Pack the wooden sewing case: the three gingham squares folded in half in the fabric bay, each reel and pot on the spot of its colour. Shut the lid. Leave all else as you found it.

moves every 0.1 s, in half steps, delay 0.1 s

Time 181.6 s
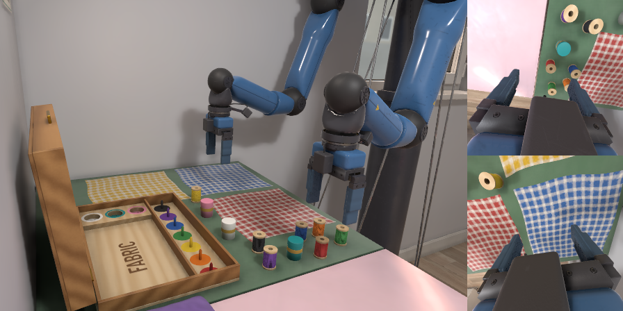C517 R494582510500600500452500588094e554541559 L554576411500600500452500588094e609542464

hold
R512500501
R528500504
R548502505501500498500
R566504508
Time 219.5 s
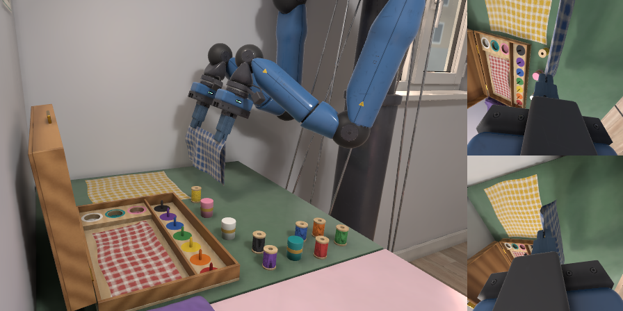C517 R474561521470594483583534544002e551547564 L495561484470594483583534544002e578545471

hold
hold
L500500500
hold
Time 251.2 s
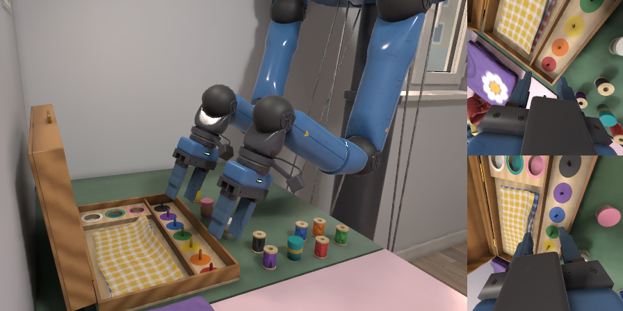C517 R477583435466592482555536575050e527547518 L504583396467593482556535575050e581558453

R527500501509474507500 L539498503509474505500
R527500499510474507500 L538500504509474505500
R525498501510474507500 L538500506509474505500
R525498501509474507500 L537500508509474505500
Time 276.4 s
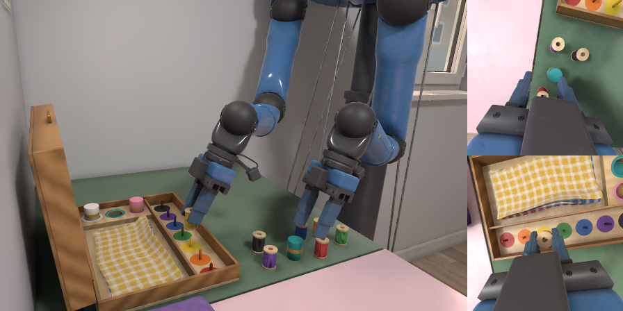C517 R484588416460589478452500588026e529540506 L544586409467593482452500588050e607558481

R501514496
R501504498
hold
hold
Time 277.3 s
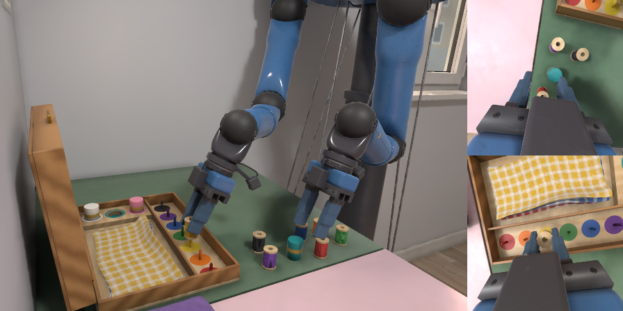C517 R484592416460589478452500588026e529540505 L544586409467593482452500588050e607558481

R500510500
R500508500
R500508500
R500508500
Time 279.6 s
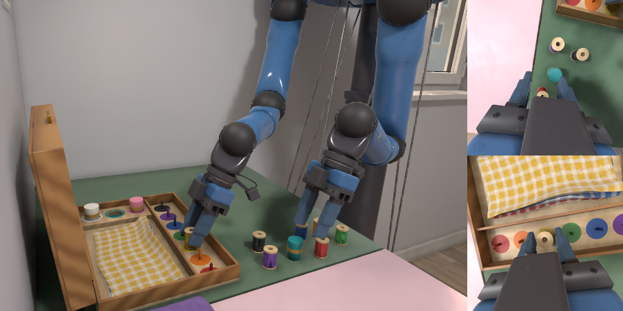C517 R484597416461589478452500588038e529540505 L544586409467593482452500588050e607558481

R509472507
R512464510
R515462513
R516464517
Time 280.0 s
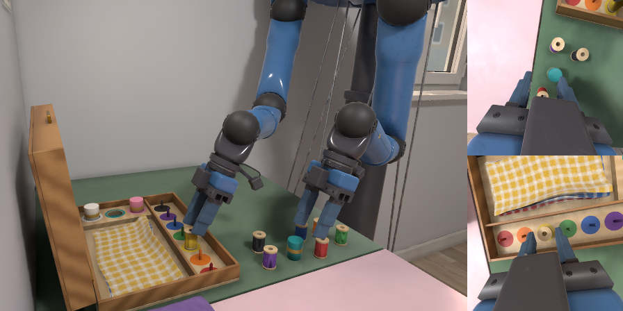C517 R486590418461589478452500588038e530542508 L544586409467593482452500588050e607558481

R513472520
R510482517
R507490510
R503496505
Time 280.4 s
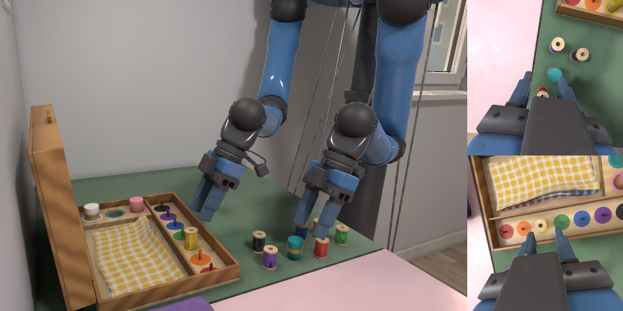C517 R489585421461589478452500588038e532544511 L544586409467593482452500588050e607558481

hold
hold
hold
R498498520 L498500501
R496496545 L496500505
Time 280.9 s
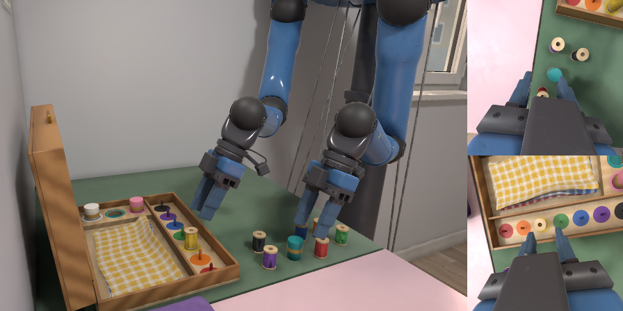C517 R488585423461589479452500588038e532545512 L544586409467593482452500588050e607558481

R492494564 L494498507
R491494578 L493498509
R488496588 L493500509
R487496592 L492502508
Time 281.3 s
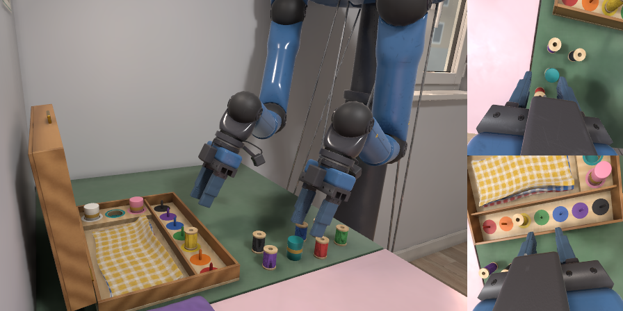C517 R486584439461589478452500588038e533552526 L543586411467593482452500588050e608558481

R486494594 L492504508
R486494594501502502500 L494504507
R484496593 L494502507
R484498593 L495502505
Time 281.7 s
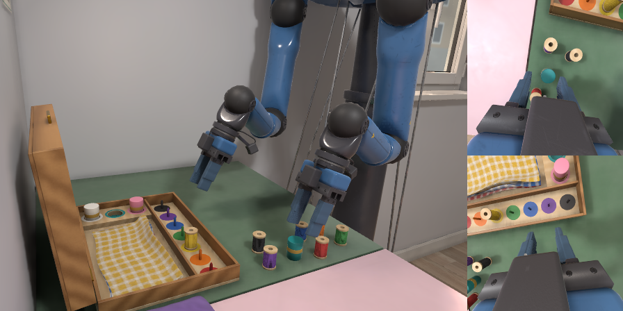C517 R483583460460589478453500588038e537558542 L541586413467593482452500588050e609558481

R484498593500500500500 L495504505
R485498591 L495506503
R485498591 L495506503
R482498593 L496506501
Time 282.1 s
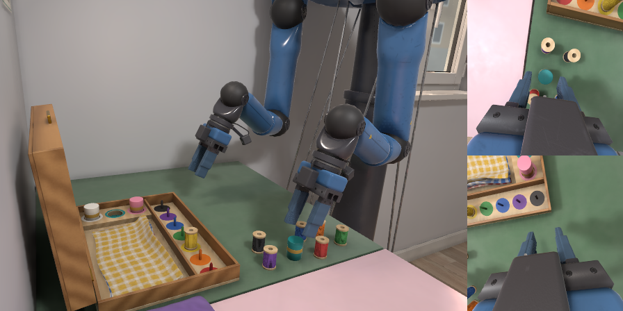C517 R480582481460589478452500588038e542560557 L540588413467593482452500588050e610558481

R482500593 L496510501
R482500593 L496514499
R483500591 L498522499
R481500590 L498528499500502500500
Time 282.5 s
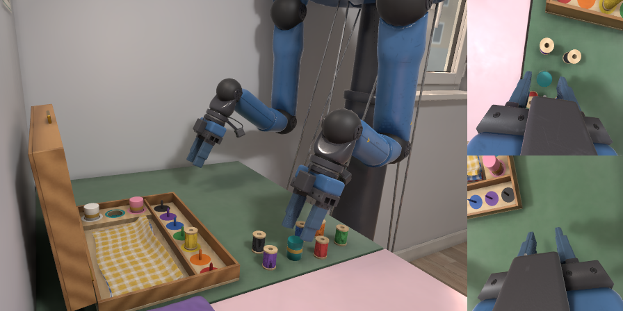C517 R476582501460589478452500588038e551559567 L539591413467593482452500588050e610557481

R481500582 L498530499
R484500570 L498528499
R489500553 L498522499
R492500535 L500516500
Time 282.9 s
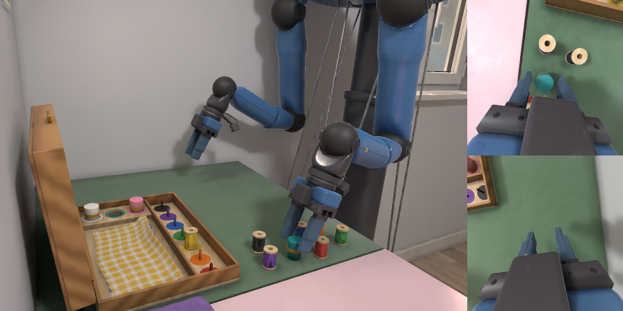C517 R472582517460589478452500588038e559558569 L538597413467593482453500588050e611557481

R495500517
hold
hold
R500500500
L500500500500500500476
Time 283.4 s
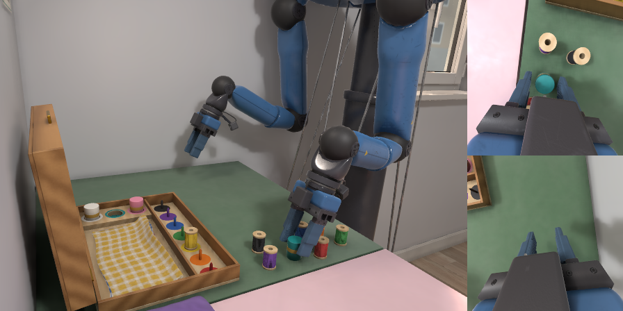C517 R472582519460589478453500588038e560558569 L538598413467593482453500588050e611557482

hold
hold
hold
hold
hold
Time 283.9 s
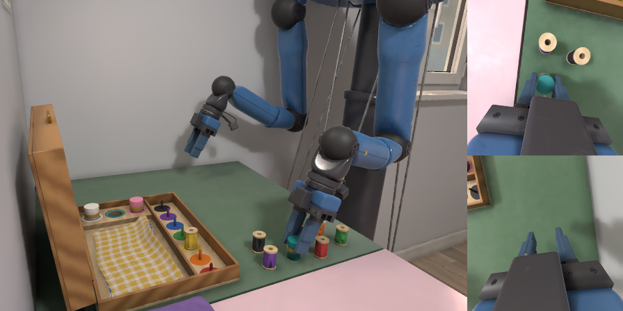C517 R472582519460589478453500588038e560558569 L538598413467593482453500588032e611557482

L500500500500500500493
L500500500500500500504
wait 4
L498476499
L498454501
L496446501
L491448502
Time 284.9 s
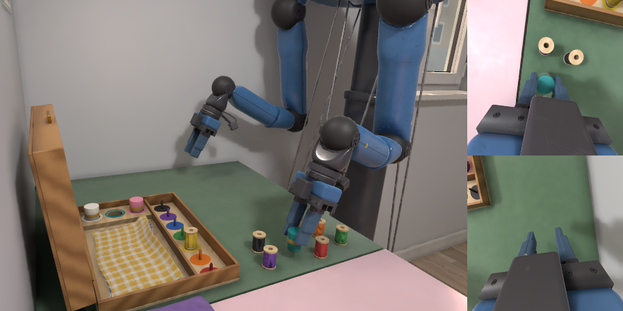C517 R472582519460589478453500588038e560558569 L538590413467593482453500588032e610558480

L478462506
L463478513
L446484516
L432486520
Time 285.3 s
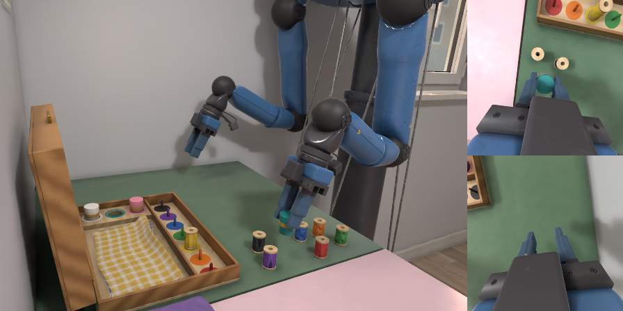C517 R472582519460589478453500588038e560558569 L530584416467593482453501588032e606559474

L418488527
L408490530
L402492531
L400494532
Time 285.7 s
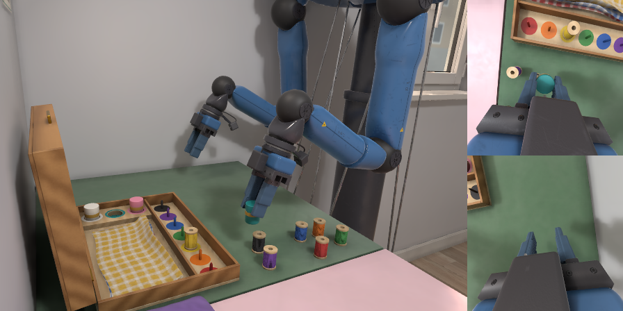C517 R472582519460589478453500588038e560558569 L510582422468593482453501588032e595560465

L400494532
L402494531
L407496528
L411498527
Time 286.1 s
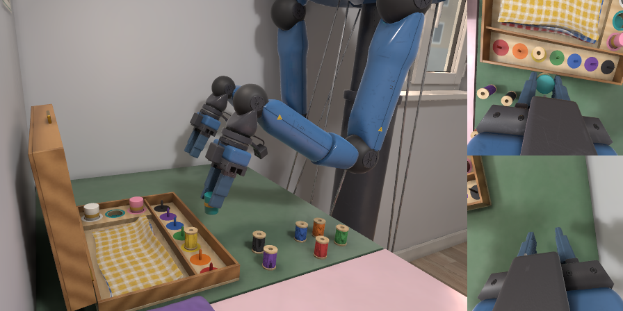C517 R472582519460589478453500588038e560558569 L489581428468593482453501588032e578558460

L412500525
L408500526
L405500527
L403500529
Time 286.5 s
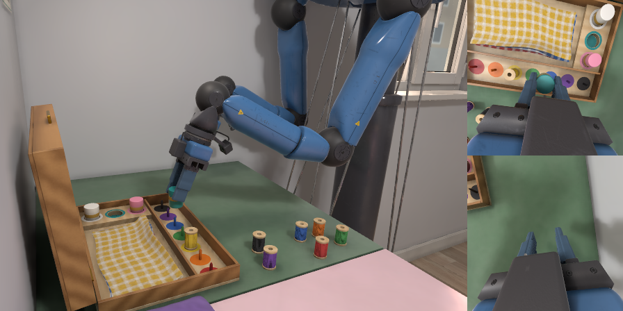C517 R472582519460589478453500588038e560558569 L468581434468593482453501588032e561553459

L405500527
L408502526
L416504524
L424504520
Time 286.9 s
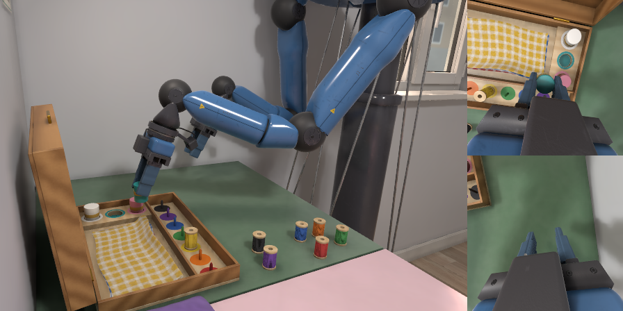C517 R472582519460589478453500588038e560558569 L448582440468593482453501588032e544544460

L437504516
L451508513
L466524509
L480538505
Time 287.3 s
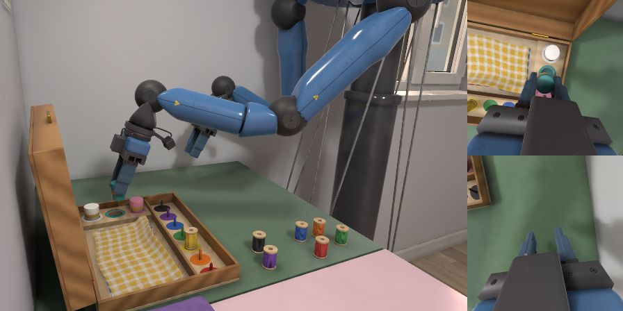C517 R472582519460589478453500588038e560558569 L436585443468593482453501588032e535536461

L491542504
L496534501
L500520500
hold
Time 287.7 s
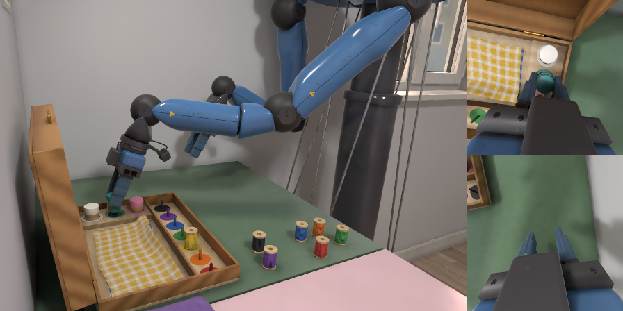C517 R472582519460589478453500588038e560558569 L434592444467593482453500588032e533535461

hold
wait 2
L500502500
L502506501
L502506501
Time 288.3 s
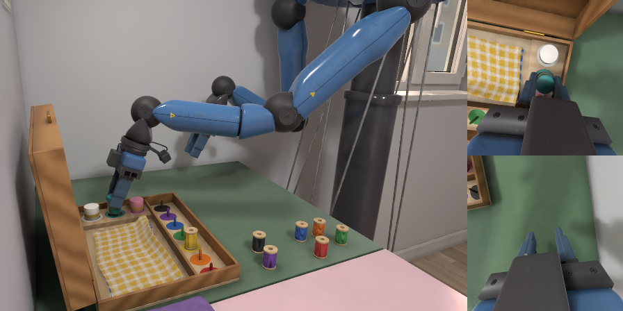C517 R472582519460589478453500588038e560558569 L435593444467593482453500588032e534535461

L500508500
L500508500
L500508500
L500508500
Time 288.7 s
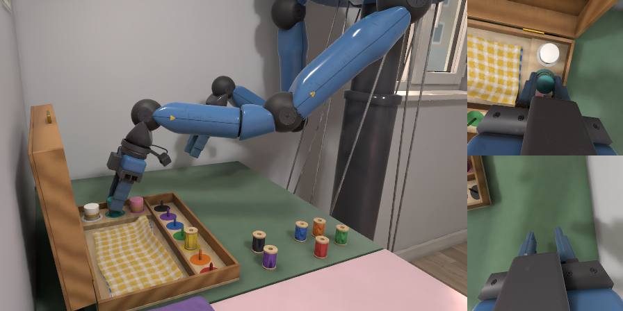C517 R472582519460589478453500588038e560558569 L435595444467593482453500588032e534535461

L500508500
L500508500
L500508500
hold
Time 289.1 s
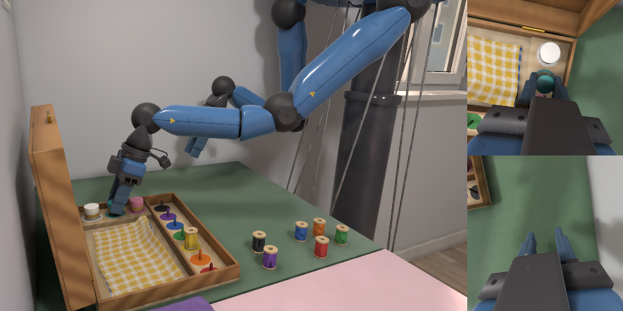C517 R472582519460589478453500588038e560558569 L435597444467593482453500588032e533535461

hold
L502504501502500501511
hold
hold
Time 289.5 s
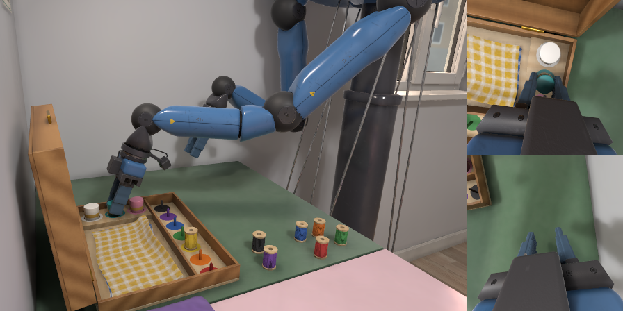C517 R472582519460589478453500588038e560558569 L435597444467593482453500588032e534535461

hold
hold
hold
hold
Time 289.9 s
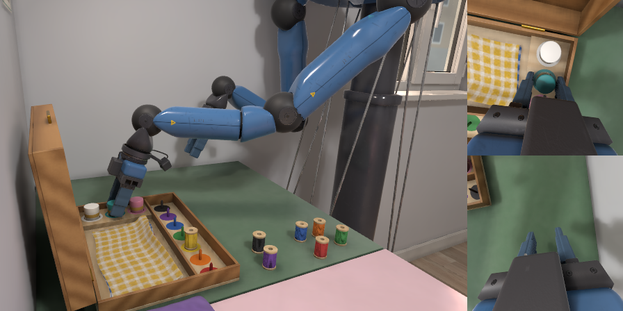C517 R472582519460589478453500588038e560558569 L435597444467593483453500588043e534535461

hold
R500494500 L500494500
R500482500e500482500 L500480500e498480499
R500466500e502462501 L500464500e498462499
R502456501e502454501 L500454500e498454499
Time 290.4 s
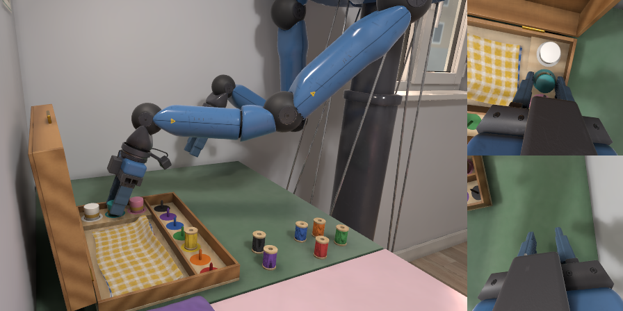C517 R471579519460589478453500588038e560554569 L435594444467593483453500588043e534531461

R502454501e500458500 L502456501e500458500
R500460500e502460501 L502462501e500458500
R500474500e502470501 L500474500e498468501
hold
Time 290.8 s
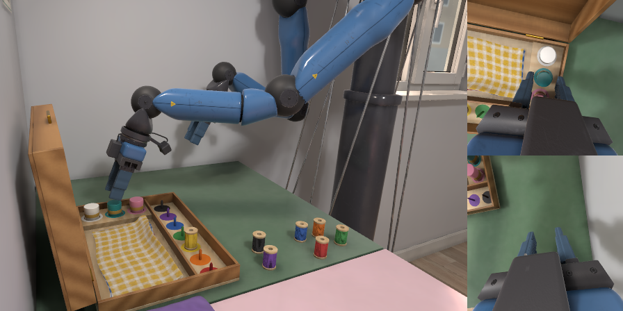C517 R472570519460589478453500588038e560546569 L435585444467593483453499588043e534522461

hold
hold
hold
hold
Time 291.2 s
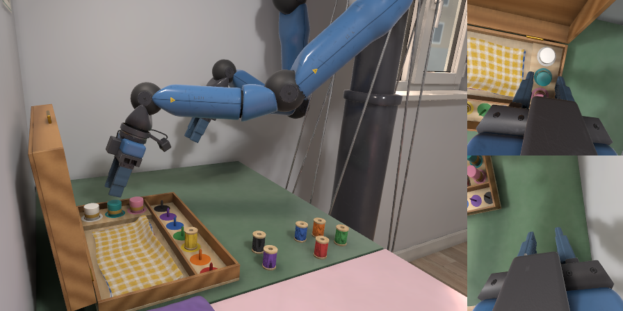C517 R472570519460589478453500588038e560546569 L435585444467593483453500588043e533522461

L518498497499506498500
L533496493497512495500
L547496488498518493500
L556496485496524491500
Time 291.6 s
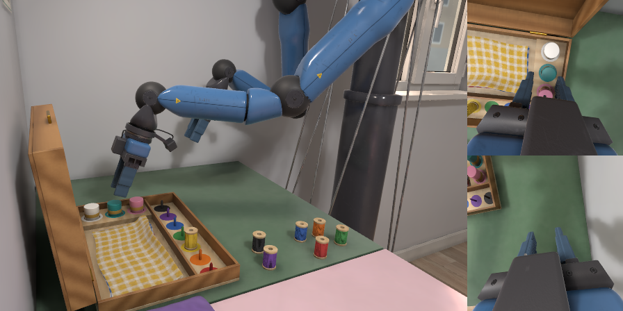C517 R472570519460589478453500588038e560546569 L441584443469594484460502592043e539527460

L563496482496526491500
L567496482496528491500
L567498482495528488500
L565498483495528488500
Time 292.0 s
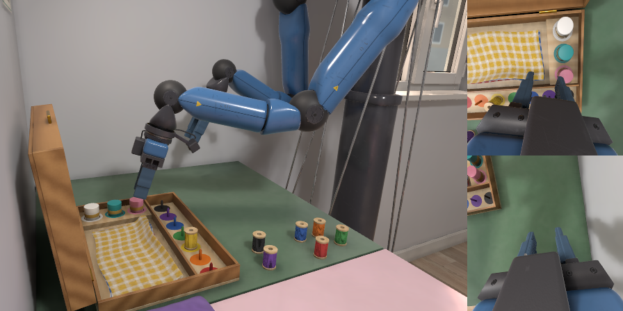C517 R472570519460589478453500588038e560546569 L456583439473595487481507598043e550535458

L563498482497528489500
L563498482497528489500
L561500482497528489500
L561500482495528488500
